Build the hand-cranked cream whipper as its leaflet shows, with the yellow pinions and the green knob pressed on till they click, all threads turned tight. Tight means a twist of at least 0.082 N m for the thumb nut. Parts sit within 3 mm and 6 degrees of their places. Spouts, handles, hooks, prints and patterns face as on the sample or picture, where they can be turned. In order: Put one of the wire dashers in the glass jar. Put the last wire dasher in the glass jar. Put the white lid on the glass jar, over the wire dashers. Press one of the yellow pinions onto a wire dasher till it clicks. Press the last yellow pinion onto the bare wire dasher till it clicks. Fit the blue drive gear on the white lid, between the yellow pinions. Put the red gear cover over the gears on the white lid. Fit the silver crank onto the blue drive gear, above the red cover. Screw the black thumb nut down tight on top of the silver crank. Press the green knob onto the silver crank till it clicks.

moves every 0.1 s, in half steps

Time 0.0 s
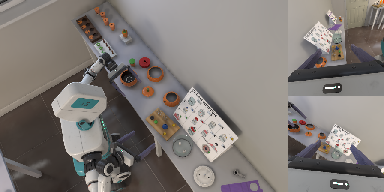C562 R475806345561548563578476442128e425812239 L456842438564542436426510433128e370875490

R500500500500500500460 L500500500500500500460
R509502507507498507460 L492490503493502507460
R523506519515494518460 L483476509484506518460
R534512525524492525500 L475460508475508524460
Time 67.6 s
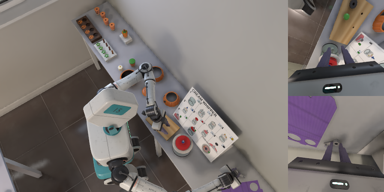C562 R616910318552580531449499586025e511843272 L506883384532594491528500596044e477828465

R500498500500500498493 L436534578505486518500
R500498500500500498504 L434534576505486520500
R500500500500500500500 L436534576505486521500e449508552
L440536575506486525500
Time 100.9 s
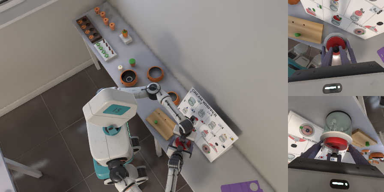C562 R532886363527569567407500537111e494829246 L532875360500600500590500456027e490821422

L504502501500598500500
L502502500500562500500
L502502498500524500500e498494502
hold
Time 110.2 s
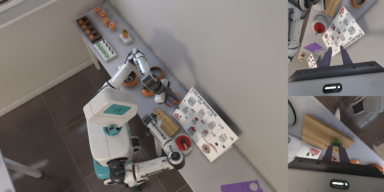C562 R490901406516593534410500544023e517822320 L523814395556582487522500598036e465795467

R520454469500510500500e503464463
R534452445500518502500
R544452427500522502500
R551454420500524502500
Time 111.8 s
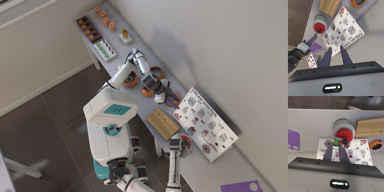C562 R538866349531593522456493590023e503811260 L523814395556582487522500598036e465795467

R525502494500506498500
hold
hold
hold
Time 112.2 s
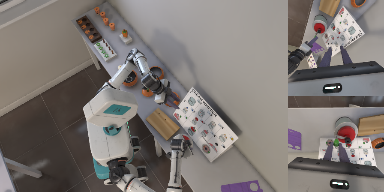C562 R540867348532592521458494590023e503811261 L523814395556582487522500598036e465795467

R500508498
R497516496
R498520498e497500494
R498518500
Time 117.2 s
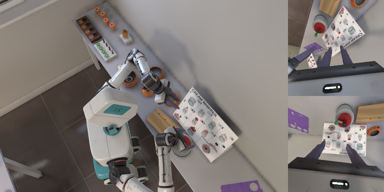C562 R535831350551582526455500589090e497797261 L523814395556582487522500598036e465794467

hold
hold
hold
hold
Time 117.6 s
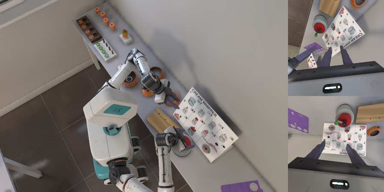C562 R535831350551582526455500589090e497797261 L523814395556582487522500598036e465794467

done
